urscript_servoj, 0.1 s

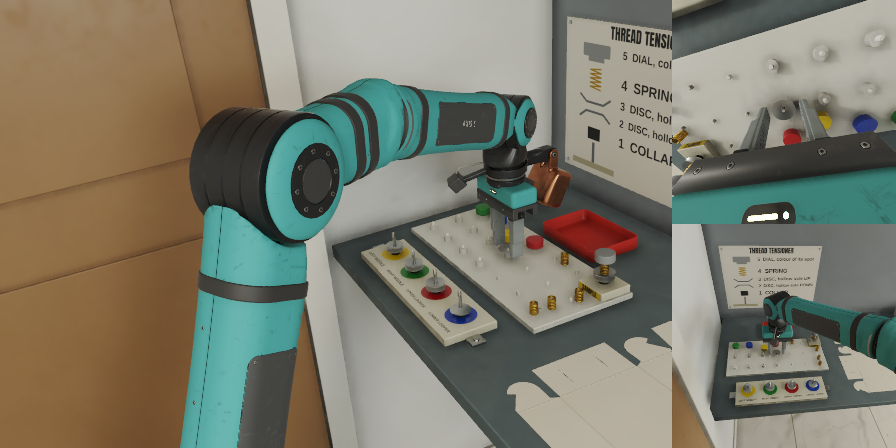R joints -34 20 88 0 72 33, 706 442 33, 0 0 -100, -2 100 0, 42. Camera 163 -444 600, 24 87 -43, 94 -32 -14
servoj([-0.6002, 0.3411, 1.5390, -0.0002, 1.2537, 0.5836])
rq_move(158)

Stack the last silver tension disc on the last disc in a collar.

servoj([-0.6001, 0.3413, 1.5382, -0.0005, 1.2558, 0.5836])
rq_move(195)
